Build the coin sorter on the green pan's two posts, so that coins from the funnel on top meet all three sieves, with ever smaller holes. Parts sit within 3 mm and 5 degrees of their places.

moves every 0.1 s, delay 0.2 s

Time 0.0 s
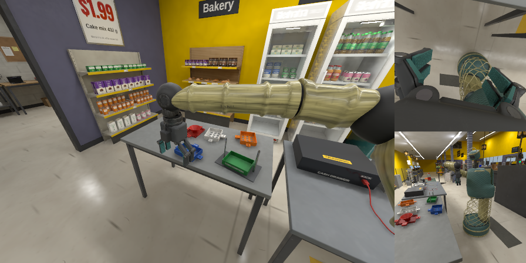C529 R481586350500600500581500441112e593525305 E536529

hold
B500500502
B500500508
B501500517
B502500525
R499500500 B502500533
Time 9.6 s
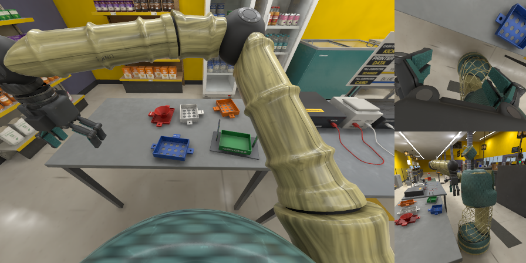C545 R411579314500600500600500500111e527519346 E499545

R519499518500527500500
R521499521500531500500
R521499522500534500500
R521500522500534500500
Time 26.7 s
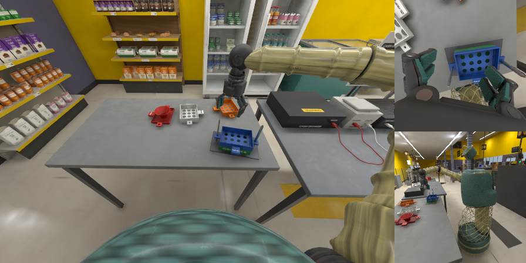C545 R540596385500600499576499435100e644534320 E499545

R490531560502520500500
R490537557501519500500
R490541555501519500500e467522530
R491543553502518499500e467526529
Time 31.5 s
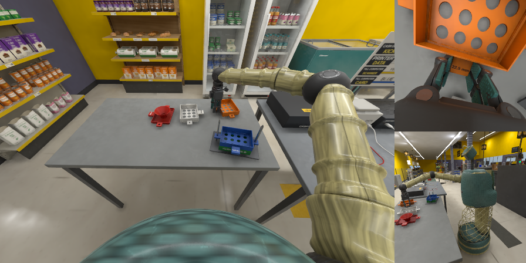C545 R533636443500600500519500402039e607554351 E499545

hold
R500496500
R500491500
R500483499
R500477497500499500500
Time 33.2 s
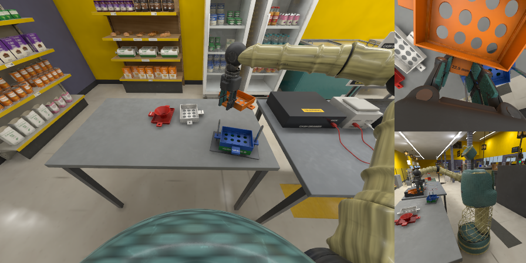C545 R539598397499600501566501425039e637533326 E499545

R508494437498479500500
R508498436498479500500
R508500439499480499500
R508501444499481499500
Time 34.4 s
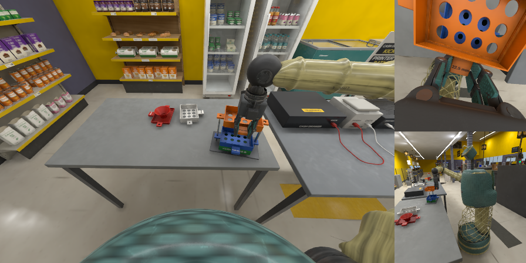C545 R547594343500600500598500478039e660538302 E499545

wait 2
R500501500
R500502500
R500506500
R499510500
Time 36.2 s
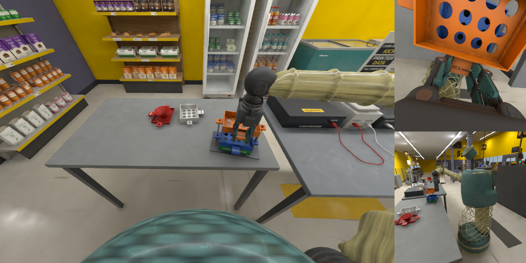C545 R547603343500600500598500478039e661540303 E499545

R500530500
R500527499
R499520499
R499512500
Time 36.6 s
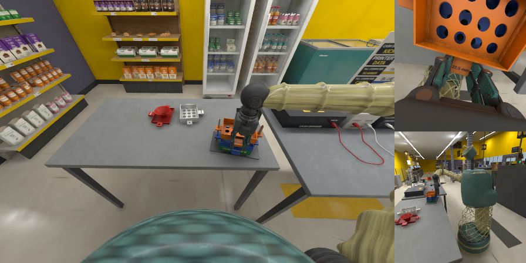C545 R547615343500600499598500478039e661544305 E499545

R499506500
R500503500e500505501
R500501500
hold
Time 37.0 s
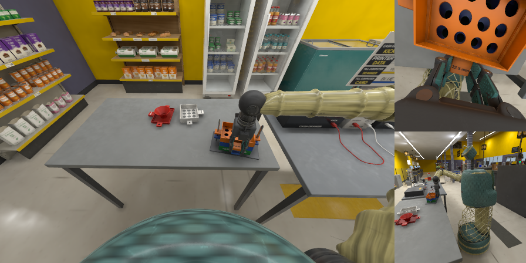C545 R547621343500600500598500478039e660547307 E499545

hold
R500501500500500500510
R500501500500500500509
hold
hold
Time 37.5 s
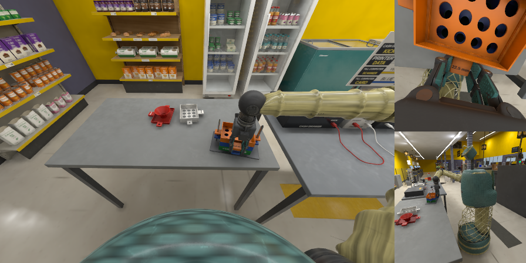C545 R547621343500600500598500478041e660548307 E499545

R499498499500500500540
R499495499500500500540
R499488500500500500540
R500481500500500500538
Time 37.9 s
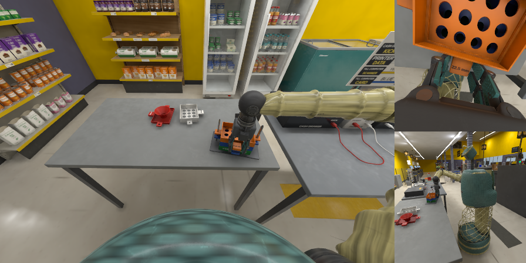C545 R547621343500600500598500478049e661548307 E499545

R500475500
R499472500
R498469503500504500500
R497466507500510500500
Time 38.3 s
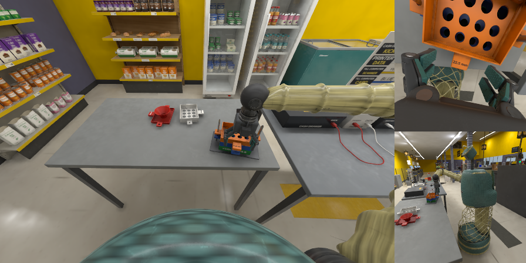C545 R547613343500600500598500478100e661544305 E499545

R494470512500517500500e492486504
R491479518500526500500
R490488523499532500500
R490495525499534500500
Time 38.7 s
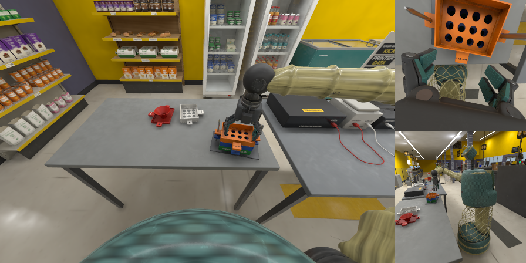C545 R546599346500600500593501464100e659538305 E499545

R490499525500535500500
R489500525501536500500
R489500524501535500500e483491514
R489500524500535500500e485492513
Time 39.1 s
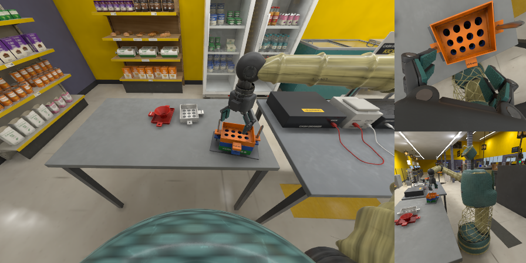C545 R542596357500600499564500423100e652532310 E499545

R489500524500535500500e485491512
R489500524501535500500
R489499525501535500500
R489499525501535500500
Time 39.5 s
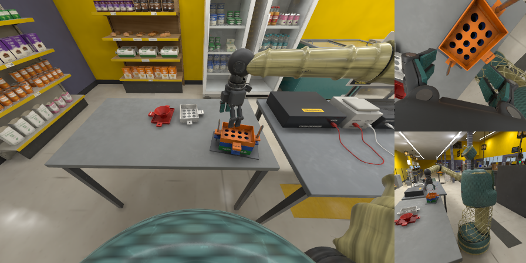C545 R537596367500600499515499401100e645528316 E499545

R489500525501535500500
R490500525500535500500
R489500524500535500500
R489500525501536500500e481492511
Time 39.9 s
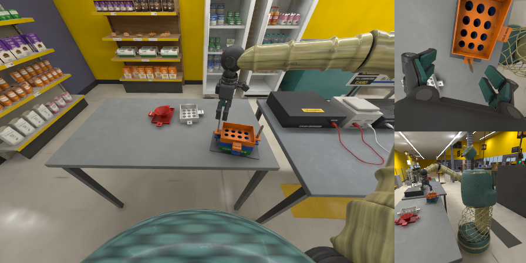C545 R532596379500600500462500408100e636522321 E499545

R489500524501535500500
R490500524501535500500
R489499524501535500500
R489499525500535500500
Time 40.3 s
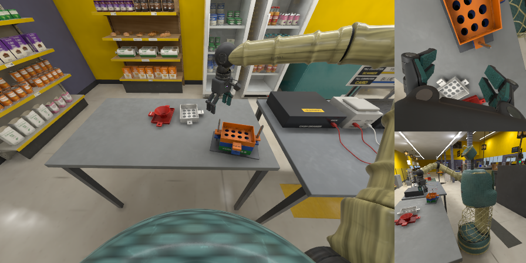C545 R528596389500600500419500441100e627518326 E499545

R490503524500535500500
R489507525501535500500
R489513525501535500500
R489520524500535500500
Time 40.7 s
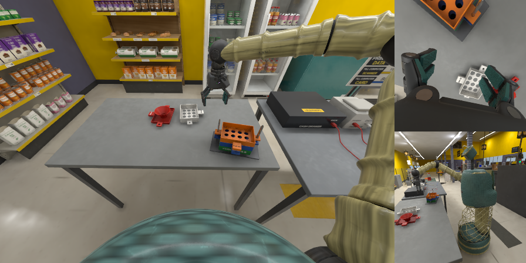C545 R523597400500600499400500491100e617514330 E499545

R489525524500535500500
R490528525501535500500
R489529525501536500500
R489529524501535500500
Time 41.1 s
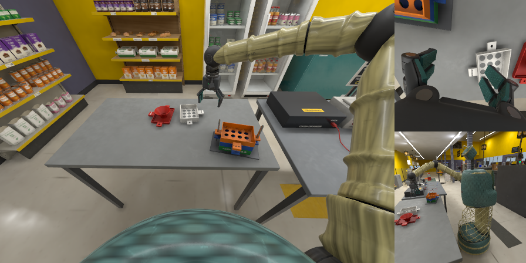C545 R518604411500600499410500543100e606514336 E499545

R489529524501535500500
R490528524500535500500
R490526523500533500500
R491524520501529500500
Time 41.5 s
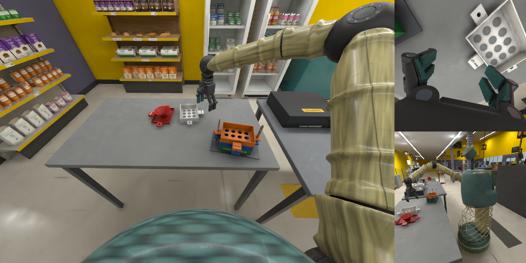C545 R514617422500600500445500584100e593517343 E499545

R493518514501521500500
R496510508501512500500
R499504504501505500500
hold
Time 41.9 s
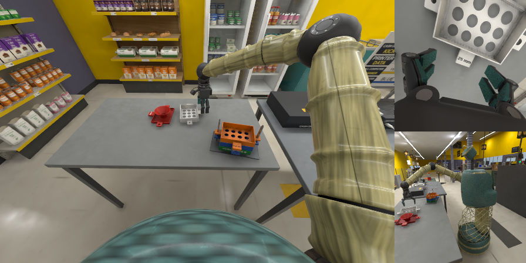C545 R510627431500600499486501599100e583521348 E499545

R500500499500500500500
hold
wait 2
R499500500
R499502500
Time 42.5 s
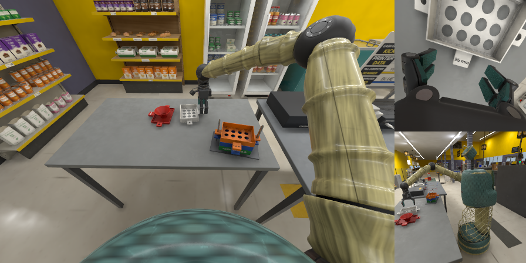C545 R510628432500600500490500600100e581522349 E499545

R498504500
R498505500
R499504500500501500500
R499504500
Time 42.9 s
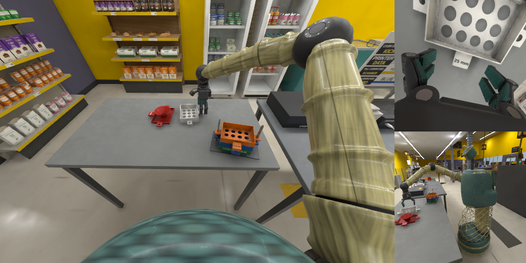C545 R509630432500600500490500600100e581523349 E499545

R499505500
R499505500
R499505500
R499505500
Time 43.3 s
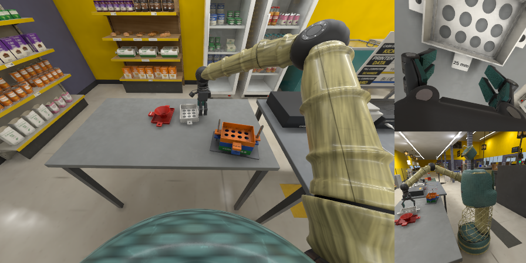C545 R509632432500600500491500600100e580524350 E499545

R499505500500500500470
R499505500
R499505499500500500460
R500505499500500500465
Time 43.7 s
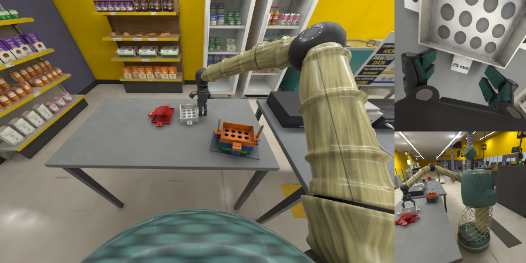C545 R509634432500600500491500600098e580525350 E499545

R500504500
R500502500
hold
R499500500500500500460
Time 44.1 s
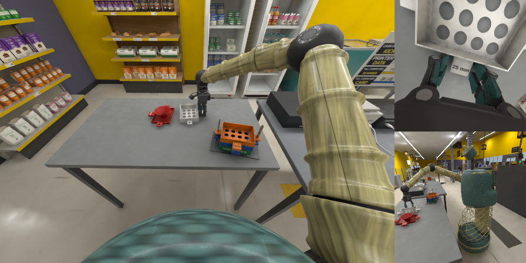C545 R509636432500600500491500600055e580526351 E499545

R499499500500500500460
R500500500500500500460
R500500500500500500490
R500500500500500500490
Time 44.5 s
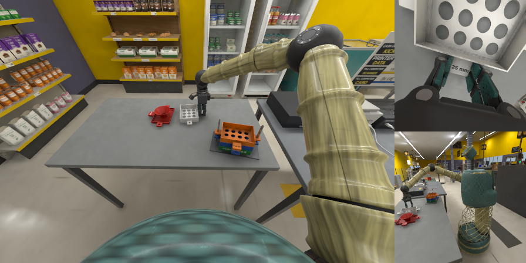C545 R508636432500600500491500600039e580526351 E499545

R500500500500500500490
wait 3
R499497500
R499492500
R500483500
R500475499500498500500
R502469495500493501500
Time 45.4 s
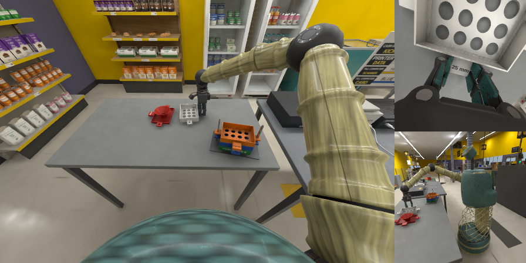C545 R508635432500600500491500600039e579525350 E499545

R504466490500487501500
R507461484500478500500
R509455479500471500500
R510452476499467500500
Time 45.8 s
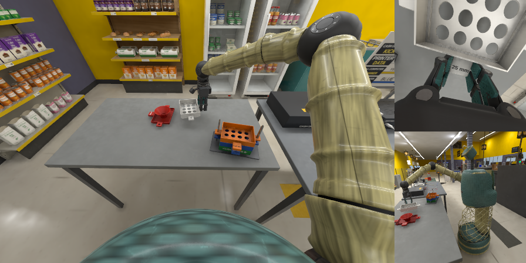C545 R509623430500600500480500598039e584519347 E499545

R511450475499465500500
R510456475499465500500
R510465475499465500500
R511478475499464500500
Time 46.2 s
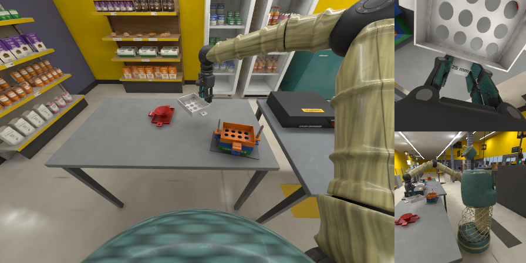C545 R514602420500600500437500578039e595511339 E499545

R511489475499464501500
R511496475499464501500
R510499475499465500500
R510500475500465500500
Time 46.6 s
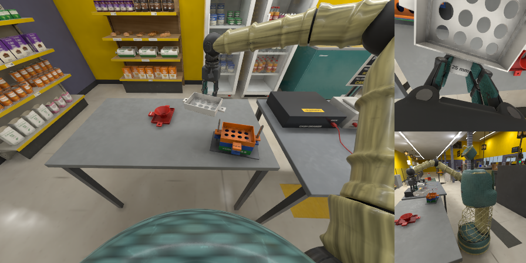C545 R519592409500600500406500534039e608510333 E499545

R510499475500465500500
R511499475499465500500
R510500475499465500500
R510500475499465500500
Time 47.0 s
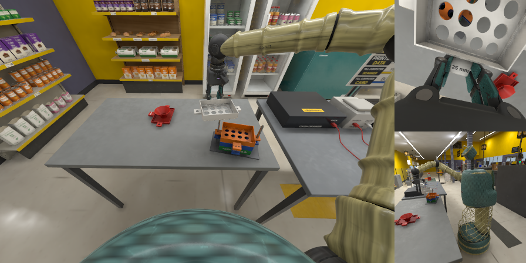C545 R523592398500600501402500480039e619513328 E499545

R510499475499465499500
R511500474499465499500
R511500475499465500500
R511499475499465500500e521514491
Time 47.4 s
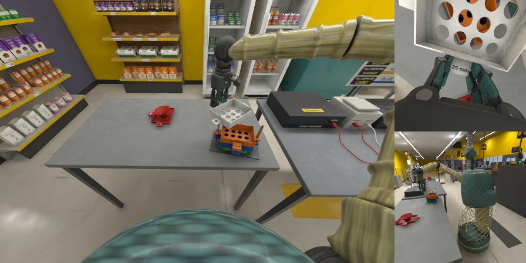C545 R528592387500600501426500432039e629517324 E499545

R510499475499465500500e520514491
R510500475500465499500e518512490
R510500475500465499500
R510499475499465500500
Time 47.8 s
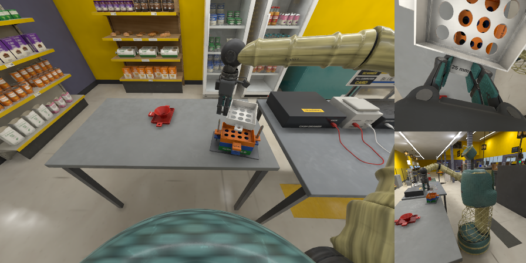C545 R533592376499600501472500404039e638523319 E499545

R510499475499465500500
R511500475500465499500
R511499475500464499500
R510499475499465499500
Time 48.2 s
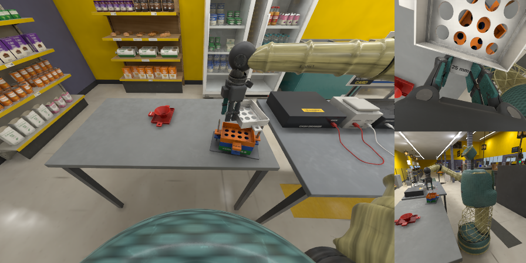C545 R537592365499600500525501403039e646528314 E499545

R510499475499465499500e515513489
R510500475500465499500
R510500476500466500500
R509503478500469500500
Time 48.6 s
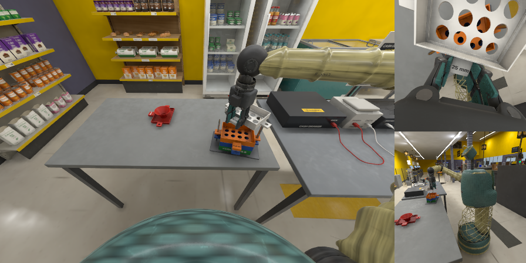C545 R543592354500600500572500430039e654533308 E499545

R507506481500474499500
R505506488500483499500
R502504494500491500500
hold
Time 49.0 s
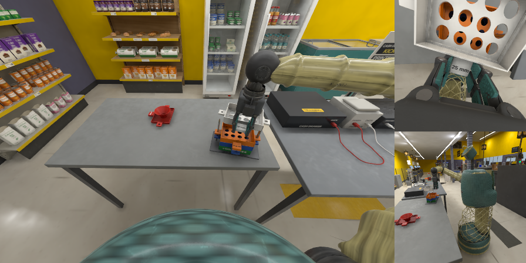C545 R547593345499600500596501470039e659537303 E499545

hold
hold
hold
R500500500
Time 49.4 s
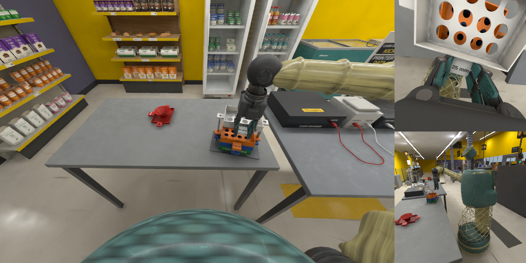C545 R547594343499600500598501478039e661539302 E499545

R500502500
R500506499
R499510499
R499512500
R500511500
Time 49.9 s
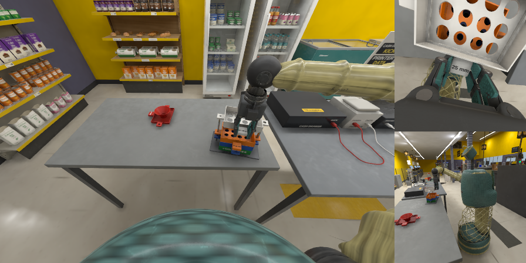C545 R547596343499600500598501478039e661539302 E499545

R500507500
R500503500
R499501500
R499500499500500499500
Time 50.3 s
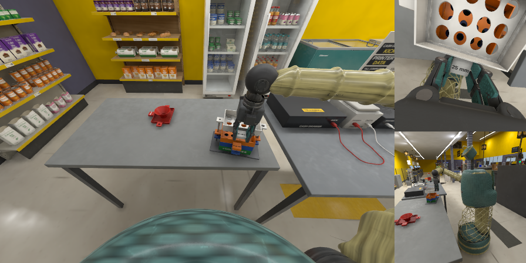C545 R547601343499600500598501478039e661541303 E499545

hold
hold
R500501500
R500505500
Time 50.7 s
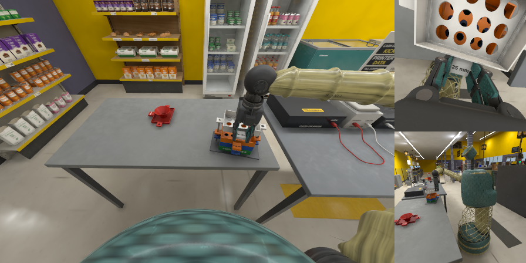C545 R547601343500600500598500478039e660541303 E499545

R499513500
R499519500e502511504
R500521500
R500518500
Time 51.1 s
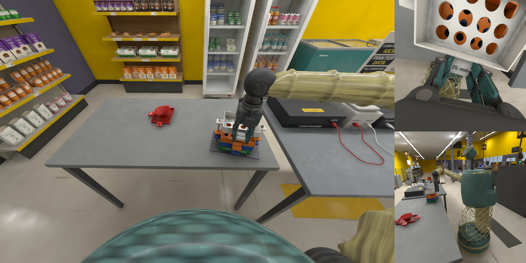C545 R547604343500600500598500478039e660542304 E499545

R500513499
R499507500501500500500
R499503500
R500501500
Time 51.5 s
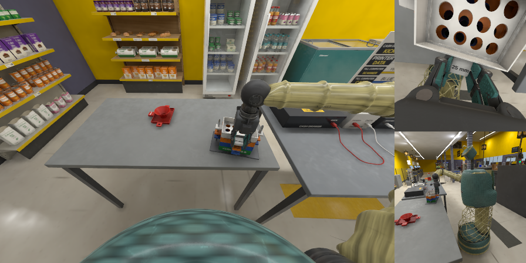C545 R547612343500600500598500478039e661546305 E499545

hold
R500500499
hold
hold
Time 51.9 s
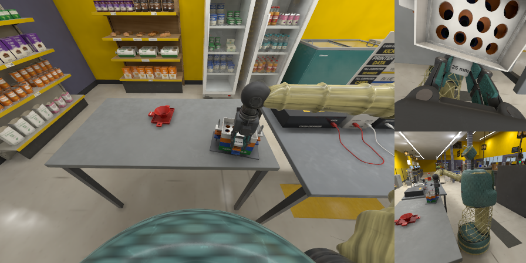C545 R547613343500600500598500478039e661546305 E499545

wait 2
R499501500500500500510
R499501500500500500509
R500500500
hold
